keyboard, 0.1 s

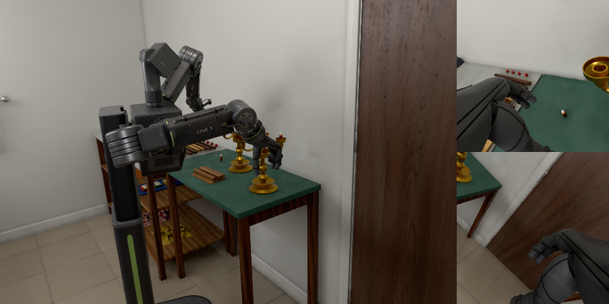R 88 362 999, 0 100 0, 79 0 61, 55, tips 13 5 105, 20 73 106, 5 73 105, -8 34 55, -17 33 50. L -144 441 1989, 25 97 -3, -4 -2 -100, 68, tips 13 1 105, 20 -80 106, 5 -80 106, -8 -34 56, -18 -33 50. Base. Camera 695, -2 29 96, 100 6 0

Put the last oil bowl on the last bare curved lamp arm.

R> d1 L> a17 f15 w1 q1
